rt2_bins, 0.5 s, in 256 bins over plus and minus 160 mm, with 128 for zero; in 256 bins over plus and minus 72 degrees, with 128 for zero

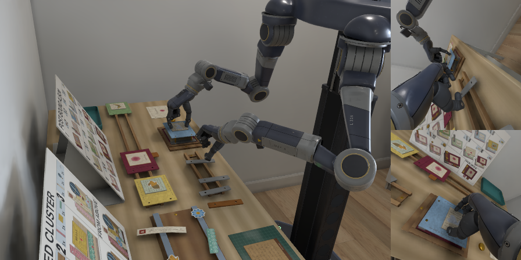R 445 -242 56, 1 10 -100, 100 0 1, 32, tips 15 14 125, 15 76 125, 6 45 63, -10 43 55, -22 42 50. L 425 -22 52, 47 -25 -84, 19 96 -18, 20, tips 17 -22 106, 17 -71 108, 6 -44 74, -10 -40 66, -21 -39 60. Base. Camera 815 923 639, -32 -84 -44, -94 33 4

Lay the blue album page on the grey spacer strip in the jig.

0 128 127 124 128 128 128 211 128 128 128 128 128 128 128 128 128 128 128 128 128 128 128 128 128 128 128 128 128 201 128 128 128 128 128 128 128 128 128 128 128 128 128 128 128 128 128 128
